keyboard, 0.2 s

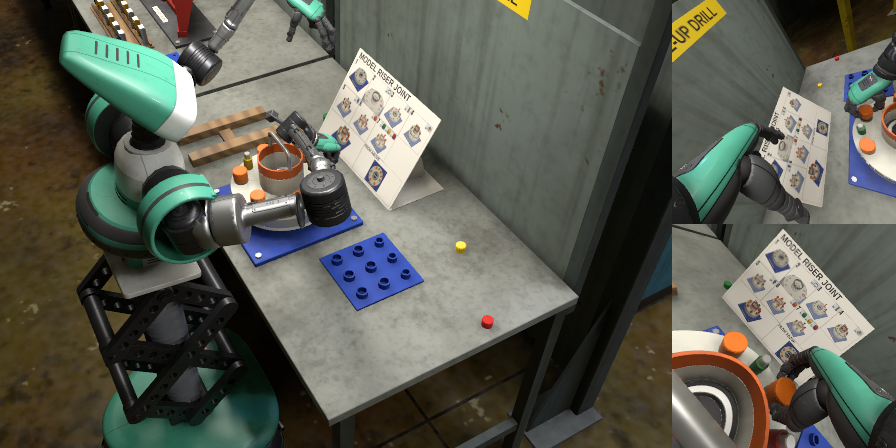R -46 1242 1490, 1 100 0, 71 -1 71, 33, tips 15 23 124, 24 69 125, 6 72 125, -10 43 56, -22 42 51. L -77 1011 1743, -1 100 0, -94 -1 35, 96, tips 15 12 123, 23 -106 124, 7 -106 125, -10 -40 66, -22 -39 60. Base. Camera 2220, 0 70 72, 100 1 0

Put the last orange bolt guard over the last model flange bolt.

R> a1 f5 x15
